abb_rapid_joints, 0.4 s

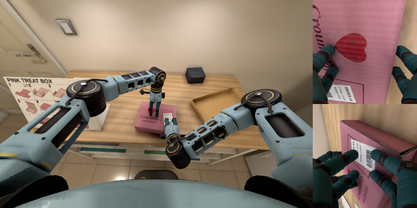R joints 75 25 -125 132 4 -98 -59, 375 -70 80, 79 2 -62, -62 -2 -79, 17, tips 19 -17 131, 19 16 131, -19 16 131, -19 -17 131. L joints 77 1 -98 51 -87 86 41, 490 6 56, -23 4 -97, 96 -17 -23, 87, tips 19 52 131, 19 -52 131, -19 -51 131, -19 52 131. Torso joints 787. Base. Head 0 54. Camera 125 -1 617, 58 0 -81, 0 -100 0
T_ROB_R: MoveAbsJ [74.6,25.3,-125.2,132.1,4.4,-98.1,-58.8], vmax, fine, tool0;
T_ROB_R: g_MoveTo 17.0;
T_ROB_R: Set_thumb [18.7,-17.0,130.8];
T_ROB_R: Set_index [18.6,16.2,131.1];
T_ROB_R: Set_middle [-18.6,16.2,131.0];
T_ROB_R: Set_ring [-18.6,-17.0,131.3];
T_ROB_L: MoveAbsJ [76.8,1.0,-97.7,51.5,-86.7,85.5,40.8], vmax, fine, tool0;
T_ROB_L: g_MoveTo 86.9;
T_ROB_L: Set_thumb [19.0,51.5,130.8];
T_ROB_L: Set_index [18.6,-51.6,131.2];
T_ROB_L: Set_middle [-18.6,-51.5,131.3];
T_ROB_L: Set_ring [-18.6,51.8,131.0];
Set_torso [786.8];
Set_base [0.0,0.0,0.0];
Set_head [0.1,54.4];

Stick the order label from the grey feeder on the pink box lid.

T_ROB_R: MoveAbsJ [74.8,25.4,-125.1,131.4,4.5,-97.4,-59.0], vmax, fine, tool0;
T_ROB_R: g_MoveTo 21.2;
T_ROB_R: Set_thumb [18.7,-16.6,131.0];
T_ROB_R: Set_index [18.6,20.7,132.0];
T_ROB_R: Set_middle [-18.6,21.1,131.9];
T_ROB_R: Set_ring [-18.6,-17.1,131.0];
T_ROB_L: MoveAbsJ [76.6,1.7,-98.2,53.1,-87.6,84.0,41.8], vmax, fine, tool0;
T_ROB_L: g_MoveTo 85.1;
T_ROB_L: Set_thumb [18.1,51.6,130.8];
T_ROB_L: Set_index [18.6,-50.1,131.8];
T_ROB_L: Set_middle [-18.6,-50.8,131.9];
T_ROB_L: Set_ring [-18.6,52.7,130.9];
Set_base [0.1,0.0,0.0];
